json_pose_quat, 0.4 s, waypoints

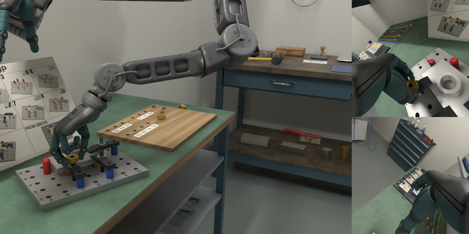R 634 -48 370, 0 0 -100, 100 0 0, 96, tips 15 -12 123, 21 106 124, 4 106 125, -13 107 122. L 479 -40 84, 0 1 -100, -72 70 1, 25, tips 17 -28 124, 23 -68 125, 6 -67 124, -10 -41 62. Base. Camera 1220 391 471, -92 -21 -32, -22 97 1
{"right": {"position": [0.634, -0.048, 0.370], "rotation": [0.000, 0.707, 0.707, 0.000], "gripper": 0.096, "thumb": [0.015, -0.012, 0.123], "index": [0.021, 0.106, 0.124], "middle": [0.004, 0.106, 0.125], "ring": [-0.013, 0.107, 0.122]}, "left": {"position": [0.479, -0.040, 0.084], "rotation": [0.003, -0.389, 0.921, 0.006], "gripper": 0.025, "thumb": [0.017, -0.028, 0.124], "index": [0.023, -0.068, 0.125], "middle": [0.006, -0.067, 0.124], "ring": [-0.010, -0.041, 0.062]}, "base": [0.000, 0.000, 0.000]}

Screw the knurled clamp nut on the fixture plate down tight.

{"left": {"position": [0.482, -0.039, 0.087], "rotation": [-0.002, -0.063, 0.998, 0.003], "gripper": 0.010, "thumb": [0.016, -0.041, 0.121], "index": [0.022, -0.062, 0.124], "middle": [0.006, -0.060, 0.122], "ring": [-0.011, -0.041, 0.058]}}
